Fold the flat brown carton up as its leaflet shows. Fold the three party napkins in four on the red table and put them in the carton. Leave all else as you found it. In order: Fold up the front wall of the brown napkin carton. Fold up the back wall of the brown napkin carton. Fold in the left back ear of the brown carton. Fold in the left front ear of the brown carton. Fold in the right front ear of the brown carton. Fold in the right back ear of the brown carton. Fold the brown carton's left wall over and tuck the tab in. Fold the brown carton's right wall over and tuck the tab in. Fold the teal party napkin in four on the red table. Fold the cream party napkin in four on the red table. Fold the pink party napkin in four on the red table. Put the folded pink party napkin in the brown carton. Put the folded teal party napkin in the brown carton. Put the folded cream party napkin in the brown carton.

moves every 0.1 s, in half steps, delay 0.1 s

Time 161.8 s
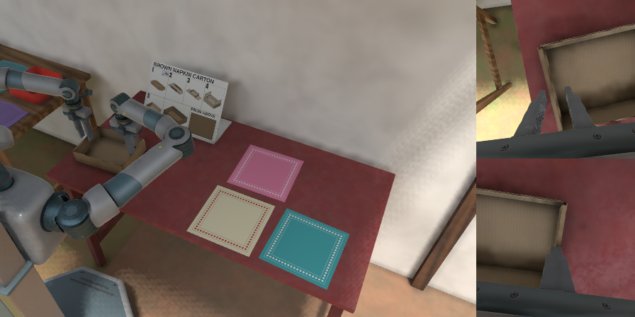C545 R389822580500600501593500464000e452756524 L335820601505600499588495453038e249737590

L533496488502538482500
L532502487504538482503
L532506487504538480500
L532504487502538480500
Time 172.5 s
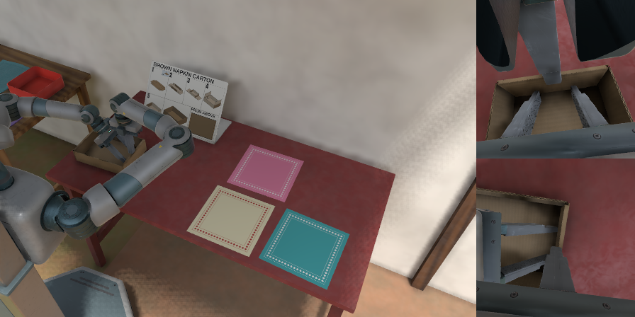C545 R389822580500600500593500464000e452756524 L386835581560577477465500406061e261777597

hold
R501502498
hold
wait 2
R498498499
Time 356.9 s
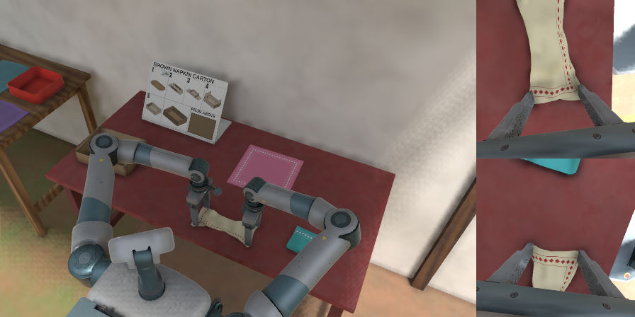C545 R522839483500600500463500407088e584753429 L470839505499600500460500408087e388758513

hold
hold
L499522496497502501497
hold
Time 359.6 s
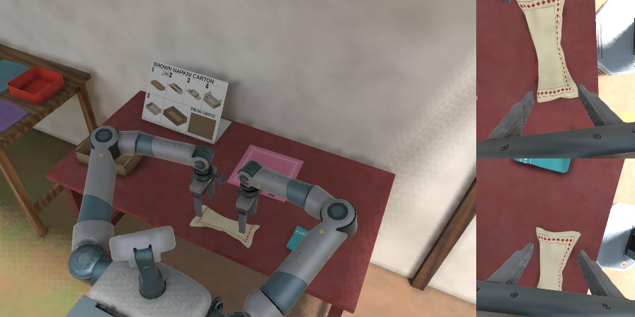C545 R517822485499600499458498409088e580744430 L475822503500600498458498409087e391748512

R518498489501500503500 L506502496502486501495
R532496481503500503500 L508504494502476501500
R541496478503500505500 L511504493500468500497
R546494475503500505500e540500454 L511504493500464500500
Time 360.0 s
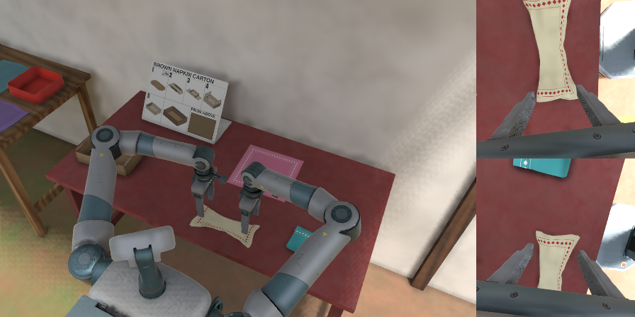C545 R521821483498600500458499409088e584744426 L476822503500600499468499405079e392748512

R547494473503500505500 L513504494500464500497
R547494473504500506500 L513504494500464500500
R547494473 L513504494500464500497
R547494473504500506500 L513506492500462500500
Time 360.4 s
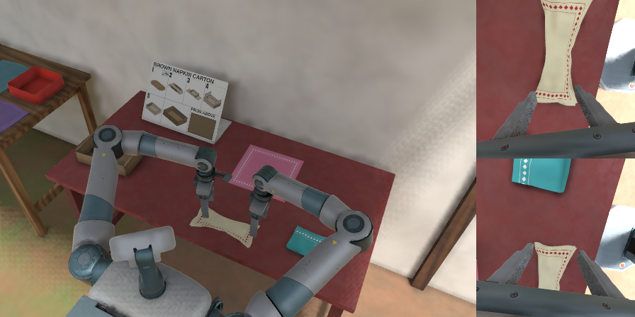C545 R529820479495600502458499409088e591745417 L478823502500600499488499401073e394747512

R547492473 L513506492502462501500e520490498
R547492473503500505500 L513506492502462501500e518488497
R546492475503500505500 L515506492502464501494e518488497
R539494479503500505500 L515506492500464500500
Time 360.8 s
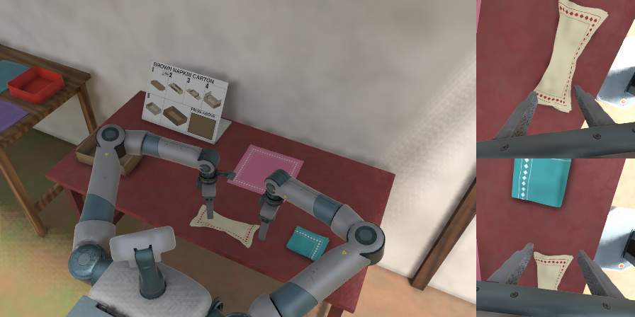C545 R536819476492600503458500409088e597746409 L481823501500600500510500400067e397745511

R529496482 L515508492500464500500
R516500489 L515508492500462500500
L513508492500462500495
L513508492500462500500
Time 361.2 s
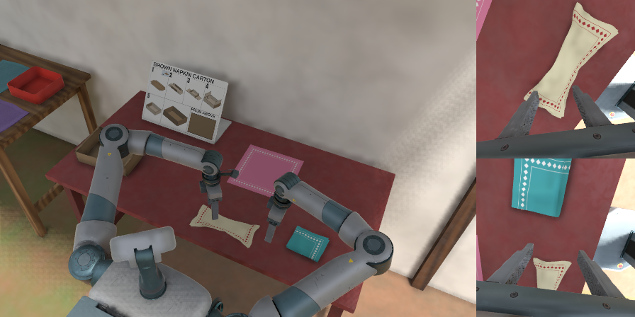C545 R540818474490599504458500409088e599747404 L483824500500600500528500404062e399745511

L513508492502464501497
L515510492502464501500
L518510491502464501500
L518510491501462498500e522492497
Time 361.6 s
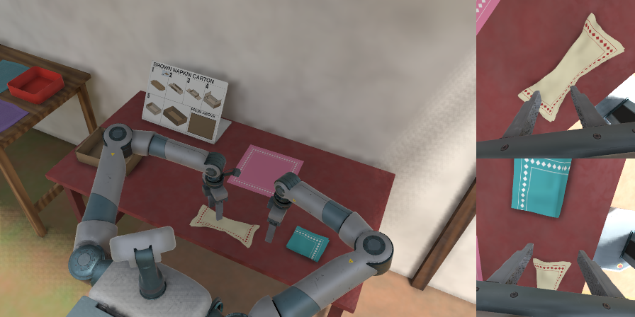C545 R540818473490599504458500409088e600747404 L486826499499600500549501413059e404744511

L518510491501462498495
L518512491501464498500
L518514489500464500500
L518516489500464500500
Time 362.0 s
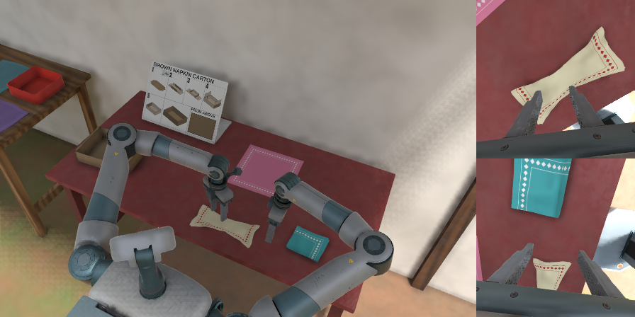C545 R540818473491599504458500409088e600747404 L489827497500600501567501425054e407743510

L518518489500462500495
L520520490500462500500
L520524490500462500500
L520528490501464498500
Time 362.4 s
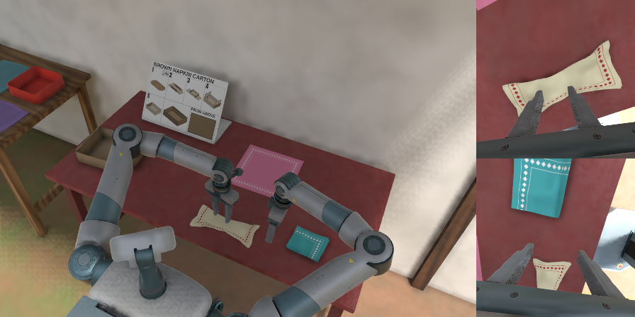C545 R540818473491599504458500409088e600747404 L493830496499600500581501441049e412744510

L518534489501464498500
L514538490501470498500e523510499
L509538492500476500497
L506528496500486500497
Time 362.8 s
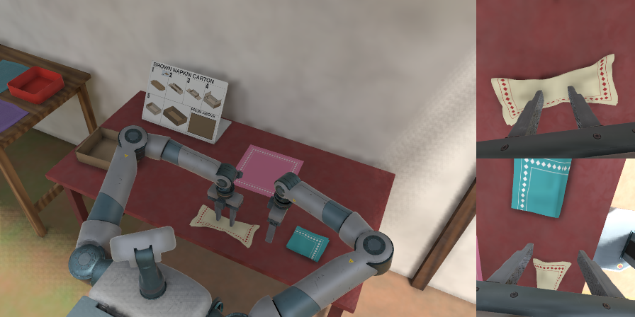C545 R540818473490599504458500409088e600747404 L495836495499600501590501457046e415746510

hold
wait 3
L498502499
hold
hold
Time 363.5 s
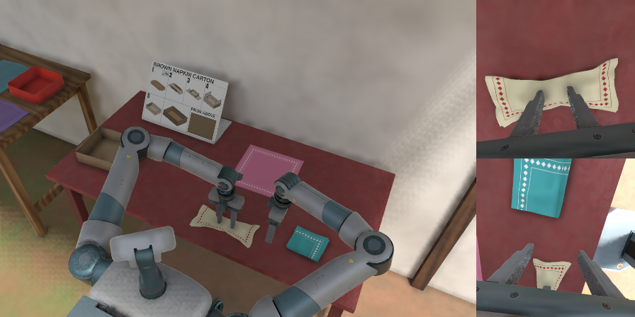C545 R540818473490599504458500409088e600747404 L496838495499600500591501459046e416747510

hold
hold
L496500499
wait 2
L498502499
hold
L498502499
hold
L498502499
L498504499
L498506499
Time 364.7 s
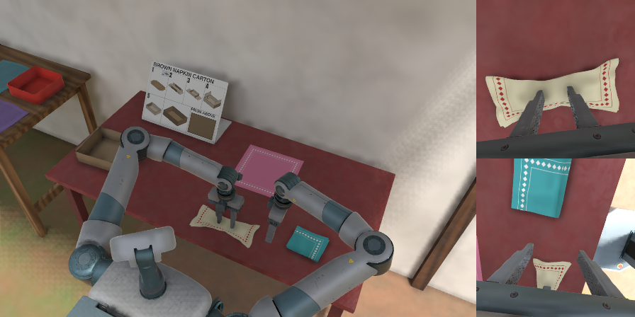C545 R540818473490599504458500409088e600747404 L496838495499600500591501459046e416747510

L498508499
L498508499
L499508497
L499510497
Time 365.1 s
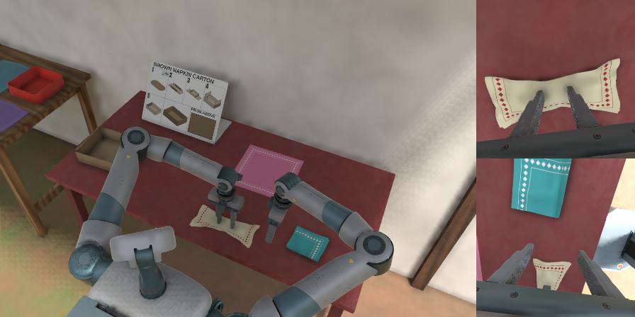C545 R540818473490599504458500409088e600747404 L496839495499600500591501459046e416747511

L499510497
L498512499500500500497
L498510499
hold
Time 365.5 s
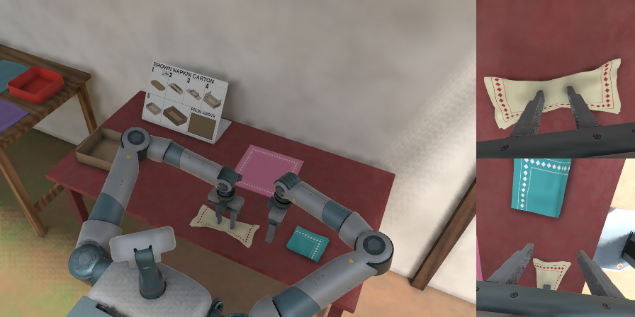C545 R540818473491599504458500409088e600747404 L496839495500600501591500459043e416748511

L498508499
hold
hold
L496506499500500500496
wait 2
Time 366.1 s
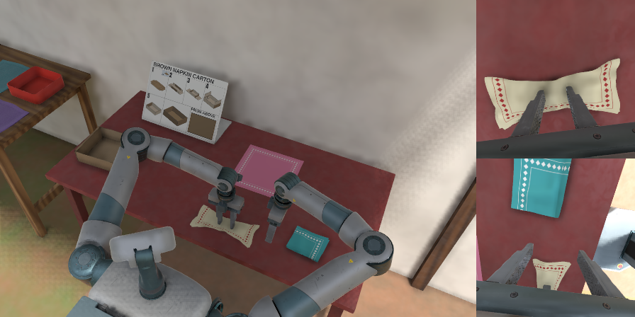C545 R540818473490599504458500409088e600747404 L496839495500600500591500459039e416748511

L498508499
hold
hold
L498506499500500500496
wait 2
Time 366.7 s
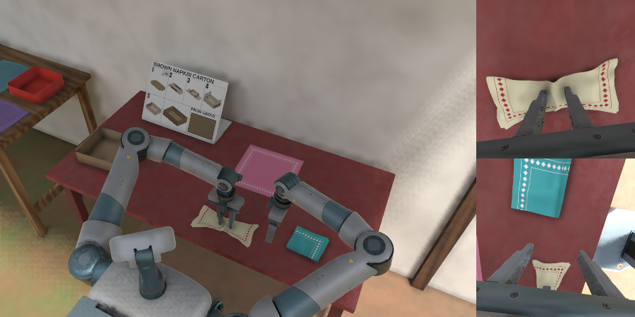C545 R540818473490599504458500409088e600747404 L496839495500600500591500459036e416748511

L496508499
hold
hold
L498506499500500500497
hold
L498508499
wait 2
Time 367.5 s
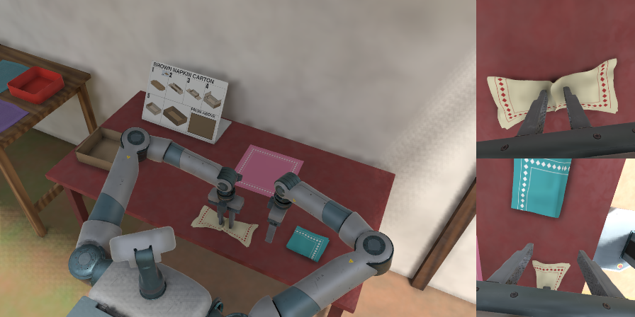C545 R540818473490599504458500409088e600747404 L496839495500600500591500459033e416748511

L498506499
L498506499500500500496
hold
L498508499
hold
hold
L496506499
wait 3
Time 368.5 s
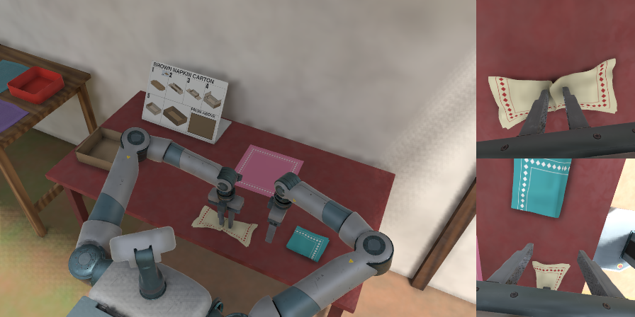C545 R540818473490599504458500409088e600747404 L496839495500600500591500459029e416748511

L498506499500500500495
hold
hold
L499508497
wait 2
L498506499500500500497
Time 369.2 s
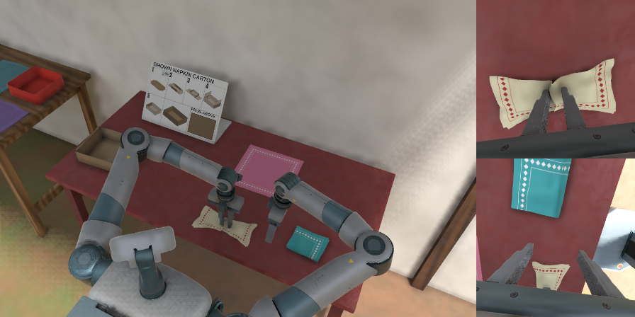C545 R540818473491599504458500409088e600747404 L496839495500600500591500459024e416748511

hold
L498508499
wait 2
L498506499
L498506499500500500497
L498508499500500500497
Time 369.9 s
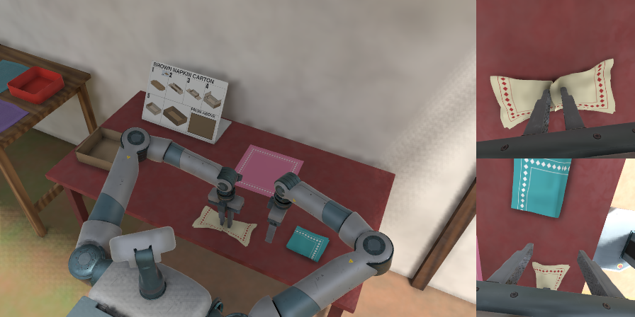C545 R540818473490599504458500409088e600747404 L496839495500600500591500459018e416748511

hold
L496506499
hold
hold
L498508499500500500495
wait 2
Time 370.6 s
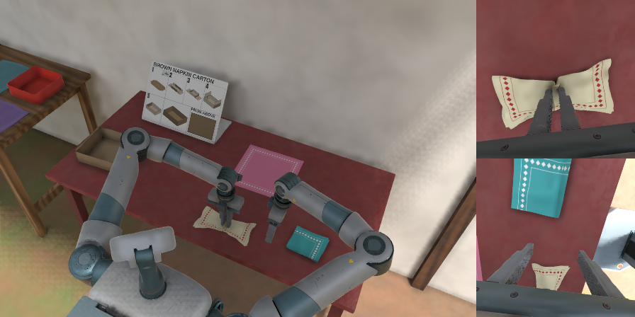C545 R540818473490599504458500409088e600747404 L496839495500600500591500459014e416748511

L498506499
hold
hold
hold
L498508499
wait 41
L498506499500500500496
hold
hold
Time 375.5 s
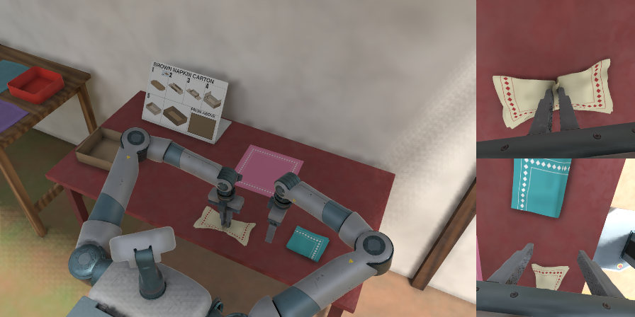C545 R540818473490599504458500409088e600747404 L496839495500600500591500459009e416748511

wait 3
L498506499500500500497
hold
L496506499500500500505
hold
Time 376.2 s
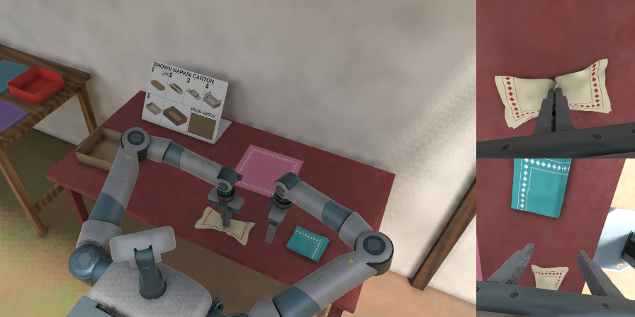C545 R540818473490599504458500409088e600747404 L496839495500600500591500459004e416748511

hold
hold
L498506499500500500495
hold
hold
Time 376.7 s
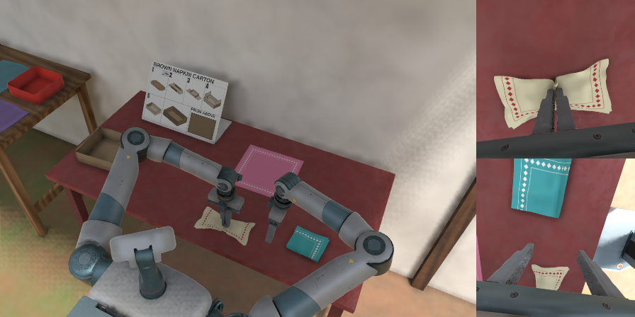C545 R540818473490599504458500409088e600747404 L496839495500600500591500460002e416748511

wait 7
L499494497
L497486497
L499470496
L499458496
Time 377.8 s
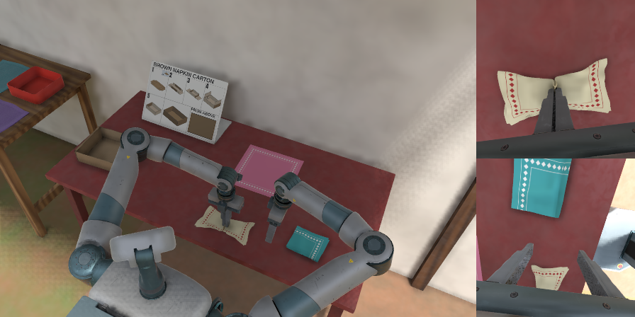C545 R540818474490599504458500409088e600747404 L496838495500600500591500460002e416747511

L502452494
L504450495
L506450496
L508450496
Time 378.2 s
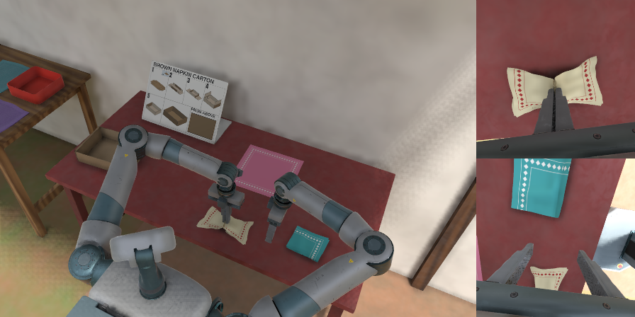C545 R540818473490599504458500409088e600747404 L496830494500600500591500460002e415743509

L508450494
L509450492e508468488
L511450491
L513452492
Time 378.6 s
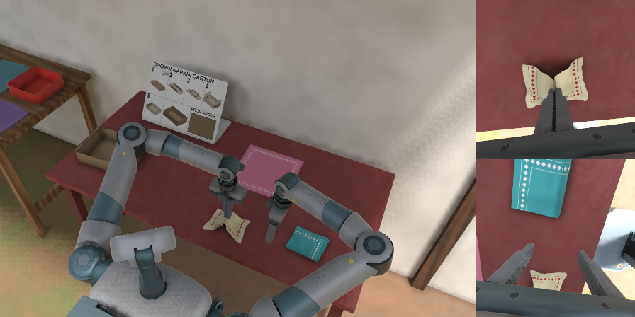C545 R540818473490599504458500409088e600747404 L498823494500600500591500460002e416740508

L515454492
L516454490
L518456489
L521456488
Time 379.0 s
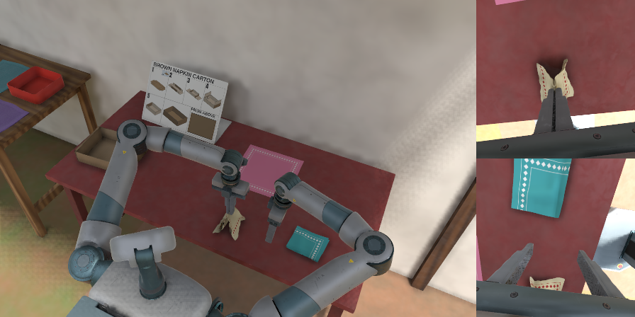C545 R540818473490599504458500409088e600747404 L501814492500600500591500460002e418734506

L518464489
L513472492
L506484494
hold
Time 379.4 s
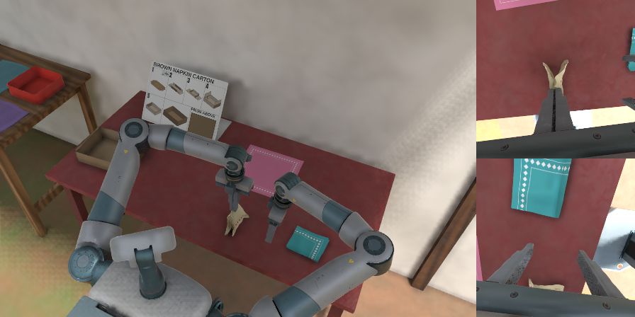C545 R540818473490599504458500409088e600747404 L504808491500600500591500460002e421732504

hold
hold
hold
hold
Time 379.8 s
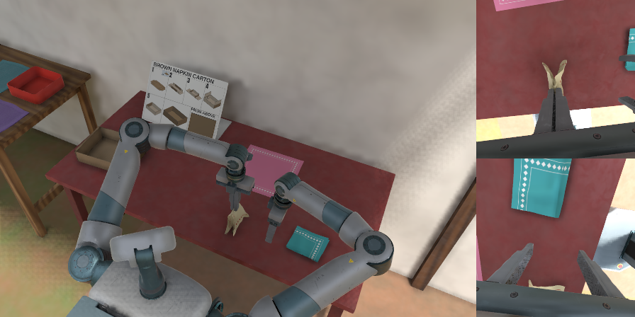C545 R540818473490599504458500409088e600747404 L504807490500600500591500460002e421732504

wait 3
L496504499499500496500
L493506502497500491500
L488510504494500485500
L483514507491500482500
L477518507492500480500e437526519
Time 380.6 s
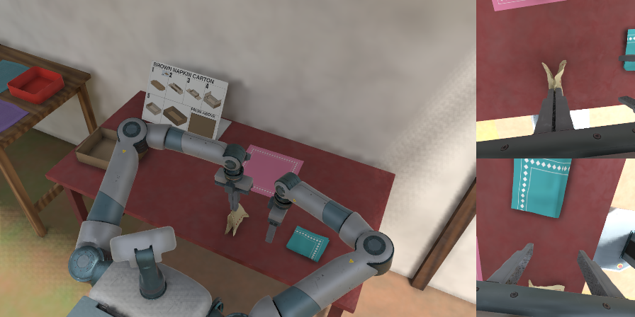C545 R540818473490599504458500409088e600747404 L503808491505600498591495460002e415734506

L474520508490500480500
L471522511490500480500
L466524514490500480500
L461528517490500480500
